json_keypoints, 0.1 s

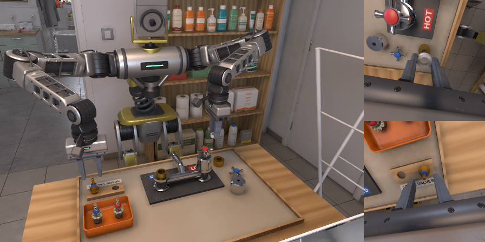R 448 -297 934, 0 0 -100, -5 -100 0, 36. L 432 128 995, 0 0 -100, -100 8 0, 28. Base. Camera 1138 -274 1437, -84 33 -44, 35 94 2
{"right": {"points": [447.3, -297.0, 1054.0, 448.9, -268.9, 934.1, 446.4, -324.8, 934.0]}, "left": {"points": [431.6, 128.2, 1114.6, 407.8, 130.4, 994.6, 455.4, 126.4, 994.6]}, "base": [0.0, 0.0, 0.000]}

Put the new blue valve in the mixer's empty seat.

{"right": {"points": [447.3, -297.0, 1033.5, 448.9, -268.9, 913.5, 446.4, -324.8, 913.5]}, "left": {"points": [431.7, 128.1, 1114.5, 421.7, 129.2, 994.5, 441.6, 127.5, 994.5]}, "base": [-0.2, 0.0, 0.000]}
